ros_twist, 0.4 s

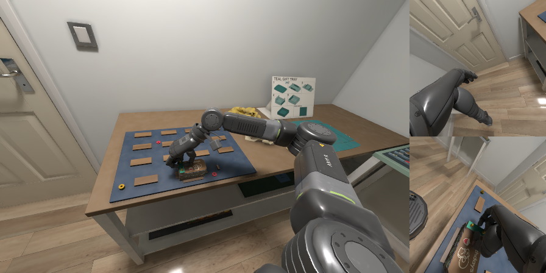R 447 -223 52, -3 1 -100, 38 93 0, 5, tips 17 33 106, 18 62 107, 6 44 65, -10 42 58, -22 41 52. L 404 450 289, 0 0 -100, -100 0 0, 96, tips 15 12 123, 21 -106 124, 4 -106 125, -13 -107 122, -28 -104 102. Base. Head -38 30. Camera 151 -55 470, 59 -53 -61, -60 -79 11

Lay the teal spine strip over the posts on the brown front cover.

right_twist: {linear: {x: 0.000, y: 0.000, z: -0.010}, angular: {x: 0.00, y: 0.00, z: 0.00}}
right_gripper: {position: 0.000}
right_thumb: {thumb_x: 0.000, thumb_y: 0.000, thumb_z: 0.000}
right_index: {index_x: 0.000, index_y: 0.000, index_z: 0.000}
right_middle: {middle_x: 0.000, middle_y: 0.000, middle_z: 0.000}
right_ring: {ring_x: 0.000, ring_y: 0.000, ring_z: 0.000}
right_little: {little_x: 0.000, little_y: 0.000, little_z: 0.000}
left_twist: {linear: {x: 0.000, y: 0.000, z: 0.000}, angular: {x: 0.00, y: 0.00, z: 0.00}}
left_gripper: {position: 0.096}
left_thumb: {thumb_x: 0.000, thumb_y: 0.000, thumb_z: 0.000}
left_index: {index_x: 0.000, index_y: 0.000, index_z: 0.000}
left_middle: {middle_x: 0.000, middle_y: 0.000, middle_z: 0.000}
left_ring: {ring_x: 0.000, ring_y: 0.000, ring_z: 0.000}
left_little: {little_x: 0.000, little_y: 0.000, little_z: 0.000}
cmd_vel: {linear: {x: 0.000, y: 0.000}, angular: {z: 0.000}}
head: {pan: 0.00, tilt: 0.00}
